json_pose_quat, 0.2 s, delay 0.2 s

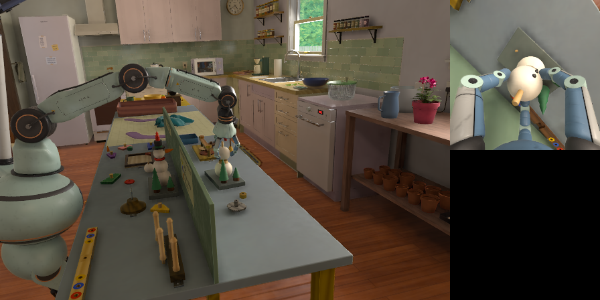R 567 -331 124, 11 24 -96, -29 -92 -26, 54, tips 0 -35 146, 30 17 146, -30 18 146. Base. Camera -411 -1267 554, 69 66 -30, 68 -74 -5
{"arm": {"position": [0.567, -0.331, 0.124], "rotation": [0.128, -0.979, 0.152, -0.035], "gripper": 0.054, "thumb": [0.000, -0.035, 0.146], "index": [0.030, 0.017, 0.146], "middle": [-0.030, 0.018, 0.146]}, "base": [0.000, 0.000, 0.000]}

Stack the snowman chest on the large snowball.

{"arm": {"position": [0.567, -0.331, 0.118], "rotation": [0.128, -0.979, 0.157, -0.036], "gripper": 0.039, "thumb": [0.000, -0.013, 0.138], "index": [0.001, 0.001, 0.131], "middle": [-0.001, 0.002, 0.132]}}
